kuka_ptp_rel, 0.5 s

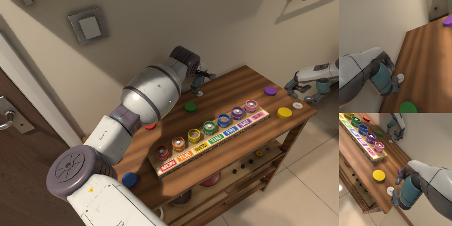R joints 141 95 -109 135 -105 53 -161, 547 -370 33, -1 0 -100, 91 42 -1, 7, tips 24 39 134, 27 77 136, 9 55 93. L joints 114 28 -79 95 65 -58 17, 823 -80 32, 9 0 -100, -64 77 -5, 7, tips 24 -39 133, 27 -78 136, 9 -54 93. Torso joints 283. Camera 245 283 609, 65 -23 -73, -45 -89 -11

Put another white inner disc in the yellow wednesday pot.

R: GRIP(6.7)
L: PTP_REL {A1 -1.49, A2 -0.15, A3 -0.35, A4 -0.43, A5 -1.36, A6 1.07, A7 -0.09}
L: GRIP(5.4)
L: SET_thumb({thumb_x 0.1, thumb_y -2.3, thumb_z 0.0})
L: SET_index({index_x 0.0, index_y 2.0, index_z 0.0})
